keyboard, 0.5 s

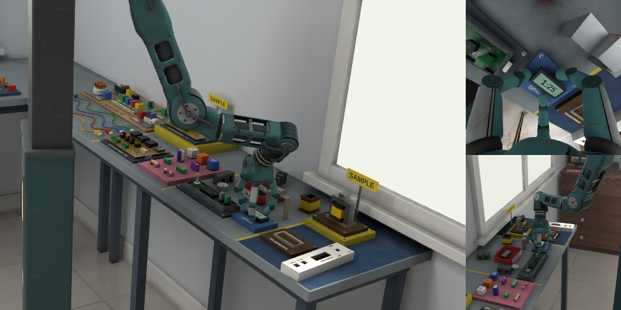R 135 792 1762, 1 100 0, 77 -1 -64, 50, tips 0 -33 153, 29 17 153, -29 17 153. Base. Camera 1622, 3 34 94, 100 -10 0

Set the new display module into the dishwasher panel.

> x29 thumb 0 8 -4 index -11 -7 -6 middle 12 -7 -6
